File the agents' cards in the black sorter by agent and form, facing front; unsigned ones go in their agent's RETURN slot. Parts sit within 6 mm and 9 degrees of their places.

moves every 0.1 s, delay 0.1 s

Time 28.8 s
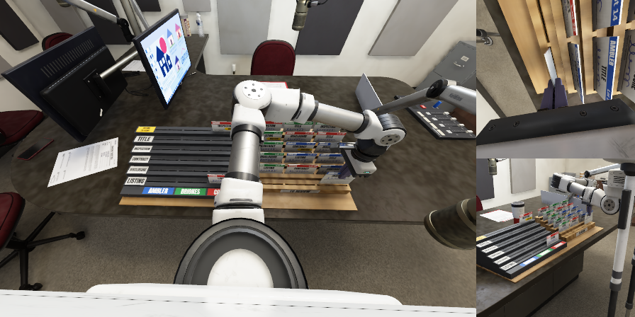C552 R594629333501600500503500600001e504557341 E502552

R458462509
R449473511
R443483512
R442489513
R441494513
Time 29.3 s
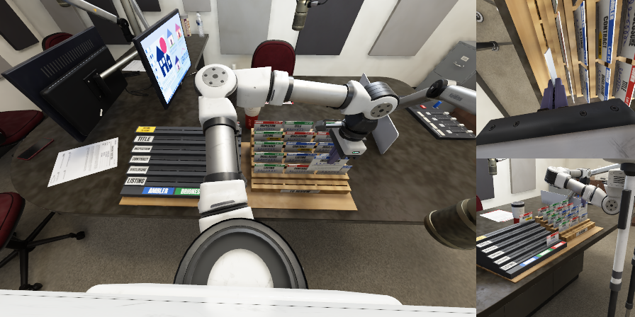C552 R571611338502600500503500600001e477548336 E502552

R440497513
R439499512
R440499512500500501500
R440499513
R440498513
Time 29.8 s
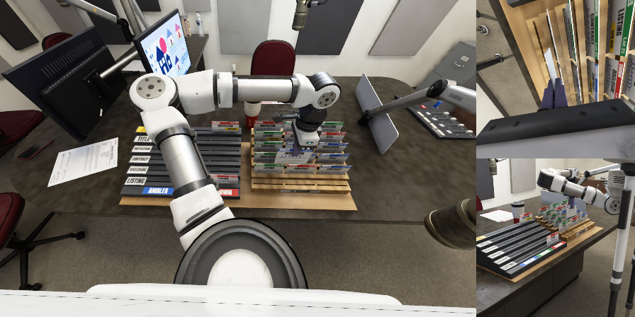C552 R544609343502600500503500600001e454549327 E502552

R440498513499500501500
R440498513
R441498513
R440499513
R440499513
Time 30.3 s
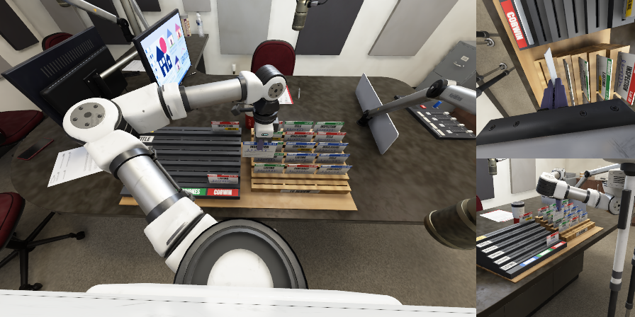C552 R511608350501600500503500600001e429554306 E502552

R440498513
R441498513
R441498513
R440498513
R440498513
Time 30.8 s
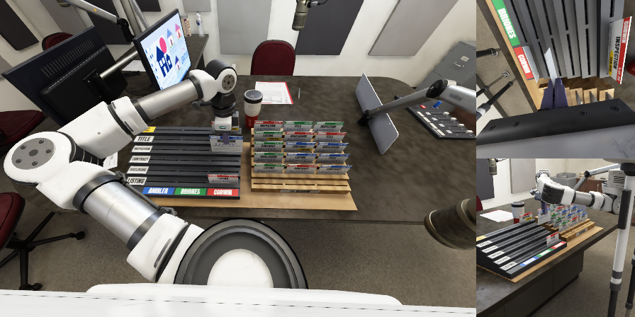C552 R483608356501600500503500600001e419557293 E502552

R441498513
R441498513
R440498513
R440499513
R440501513
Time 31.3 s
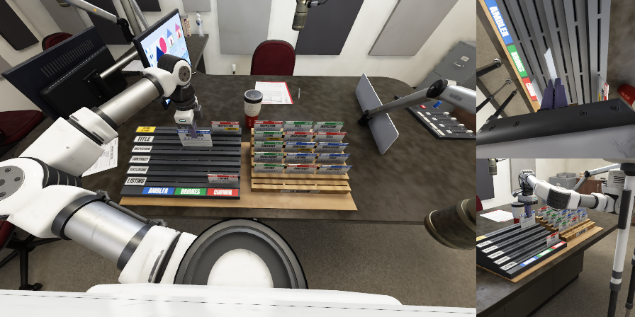C552 R450607363501600499503500600001e413560281 E502552

R441503513
R441506513
R445511513
R458518510
R474522507501500500500
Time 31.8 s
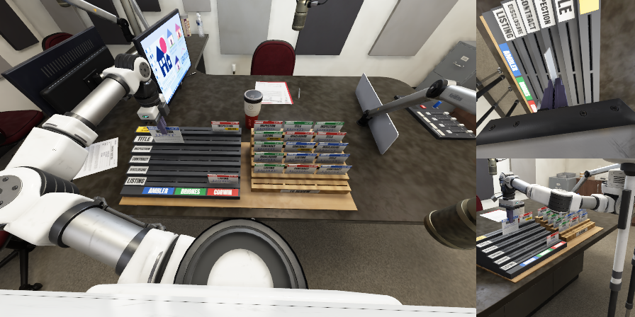C552 R424609369501600499503501600001e413562280 E502552

R488521503
R496517501
R500509500
R501504500
hold
